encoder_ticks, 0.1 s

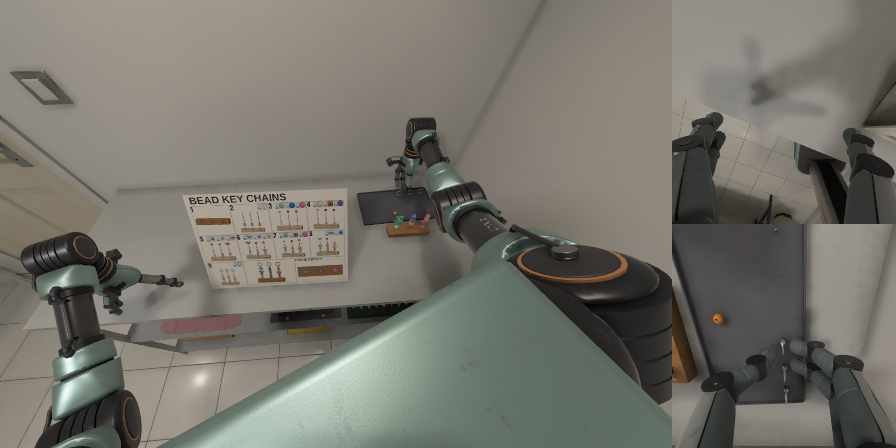R joints 44 32 44 23 -93 -3, 572 -539 864, 0 1 -100, 94 -33 -1, 13, tips 0 -15 146, 12 14 147, -12 14 147. L joints 23 17 90 17 -113 90, 523 340 876, 0 0 -100, 0 -100 0, 126, tips 0 75 145, 12 -74 147, -12 -74 147. Torso joints 734. Base. Camera 121 -33 1486, 52 -26 -81, -44 -90 0
2552,2415,2553,2309,985,2013,13,0,-15,146,12,14,147,-12,14,147,2312,2241,3073,2241,760,3072,126,0,75,145,12,-74,147,-12,-74,147,734,0,0,2048

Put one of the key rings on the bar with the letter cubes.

2550,2414,2552,2305,992,2013,13,0,-16,146,12,14,147,-12,14,147,2312,2242,3073,2241,760,3072,126,0,75,145,12,-74,147,-12,-74,147,734,0,0,2048
